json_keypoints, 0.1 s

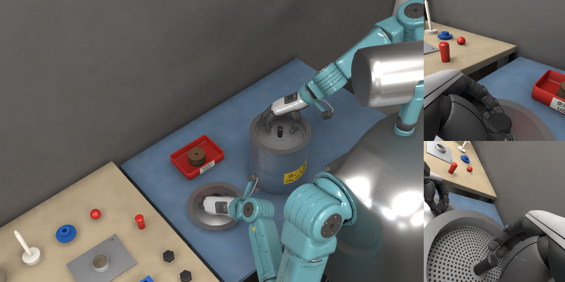R 441 1 210, 5 7 -100, 67 73 9, 50, tips 15 14 124, 21 79 126, 4 79 125. L 455 237 48, 61 -35 -71, -49 -87 0, 24, tips 15 -26 124, 21 -65 126, 4 -65 125. Base. Camera -305 686 1283, 58 -34 -74, -57 -82 -6
{"right": {"points": [434.6, -7.5, 329.8, 417.2, -24.7, 207.2, 464.7, 26.9, 213.4], "thumb": [14.7, 14.0, 124.2], "index": [20.9, 79.3, 125.6], "middle": [3.9, 79.3, 124.8]}, "left": {"points": [381.4, 278.5, 132.9, 444.4, 217.8, 47.9, 466.0, 256.4, 47.8], "thumb": [15.0, -25.7, 124.2], "index": [21.4, -65.1, 125.8], "middle": [4.2, -64.8, 124.7]}, "base": [0.0, 0.0, 0.000]}

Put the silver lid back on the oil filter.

{"right": {"points": [434.6, -7.5, 343.8, 417.2, -24.8, 221.1, 464.7, 26.9, 227.4], "thumb": [14.8, 13.9, 124.2], "middle": [3.9, 79.4, 124.8]}, "left": {"points": [382.6, 278.5, 152.9, 448.9, 224.0, 67.8, 463.2, 249.0, 67.8], "thumb": [17.0, -44.7, 119.2], "index": [20.4, -50.3, 120.6], "middle": [4.4, -60.8, 123.4]}}
